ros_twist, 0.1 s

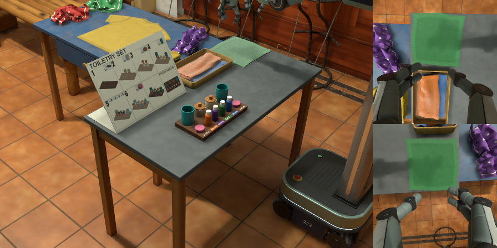R 664 -97 216, 4 21 -98, 100 1 5, 52, tips 0 -35 145, 12 34 147, -12 34 147. L 663 108 216, 4 -21 -98, -100 0 -4, 52, tips 0 35 145, 12 -34 146, -12 -34 146. Base. Camera -569 1774 1117, 54 -59 -60, -74 -68 1

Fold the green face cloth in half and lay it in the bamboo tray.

right_twist: {linear: {x: 0.004, y: 0.003, z: -0.090}, angular: {x: 0.00, y: 0.00, z: 0.00}}
right_gripper: {position: 0.052}
right_thumb: {thumb_x: 0.000, thumb_y: 0.000, thumb_z: 0.000}
right_index: {index_x: 0.000, index_y: 0.000, index_z: 0.000}
right_middle: {middle_x: 0.000, middle_y: 0.000, middle_z: 0.000}
left_twist: {linear: {x: 0.002, y: 0.002, z: -0.085}, angular: {x: 0.00, y: 0.00, z: 0.00}}
left_gripper: {position: 0.052}
left_thumb: {thumb_x: 0.000, thumb_y: 0.000, thumb_z: 0.000}
left_index: {index_x: 0.000, index_y: 0.000, index_z: 0.000}
left_middle: {middle_x: 0.000, middle_y: 0.000, middle_z: 0.000}
cmd_vel: {linear: {x: 0.000, y: 0.000}, angular: {z: 0.00}}
